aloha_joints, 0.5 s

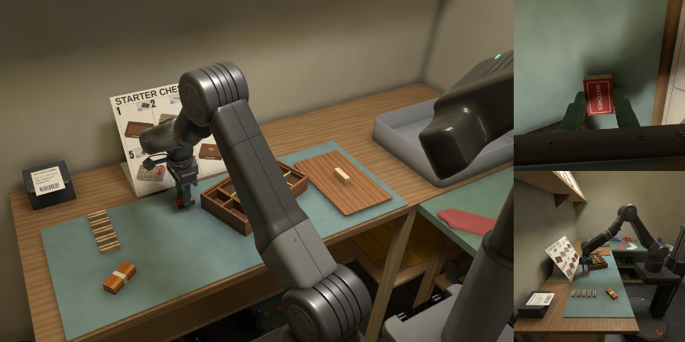R joints -10 56 68 0 56 99, 665 43 879, 0 0 -100, 100 3 0, 35. Torso joints 485. Base. Camera -312 363 1741, 69 -40 -60, -48 -88 2
[-0.179, 0.981, 1.182, 0.002, 0.972, 1.722, 0.32, 0.485, 0.000, 0.000, 0.000]

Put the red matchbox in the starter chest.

[-0.176, 0.934, 1.177, 0.002, 1.026, 1.475, 0.23, 0.485, 0.000, 0.000, 0.000]
